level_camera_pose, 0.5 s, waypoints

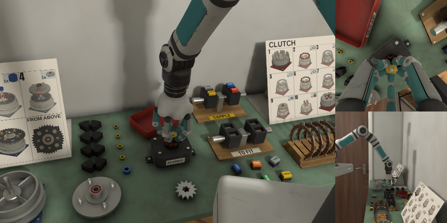R 35 566 632, 0 100 0, 26 1 -97, 22, tips 0 -18 146, 19 -8 147, 12 17 147, -11 15 147, -17 -6 146. Base. Camera 664, 2 61 79, 100 -4 0
R509642408500600500526501403022t500500500i500500500m500500500r500500500l500500500 B500500500

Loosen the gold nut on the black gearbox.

R509642408499600500528500404008t500518489i473512481m488473483r519480482l524512482
